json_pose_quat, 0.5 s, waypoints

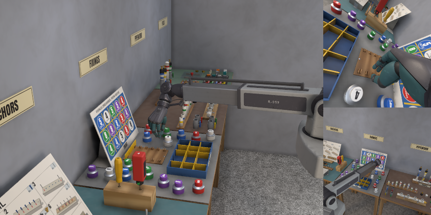R 768 -131 890, -1 -1 -100, 35 94 -1, 13, tips 15 34 122, 24 62 123, 6 61 122, -9 32 79, -18 32 71. Base. Camera 428 1379 1639, 20 -91 -36, -98 -21 -1
{"arm": {"position": [0.768, -0.131, 0.890], "rotation": [0.003, -0.178, -0.984, 0.003], "gripper": 0.013, "thumb": [0.015, 0.034, 0.122], "index": [0.024, 0.062, 0.123], "middle": [0.006, 0.061, 0.122], "ring": [-0.009, 0.032, 0.079], "little": [-0.018, 0.032, 0.071]}, "base": [0.000, 0.000, 0.000]}

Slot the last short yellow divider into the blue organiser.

{"arm": {"position": [0.842, -0.095, 0.890], "rotation": [-0.001, -0.526, -0.850, 0.002], "thumb": [0.015, 0.033, 0.122], "ring": [-0.009, 0.031, 0.078], "little": [-0.017, 0.032, 0.071]}}
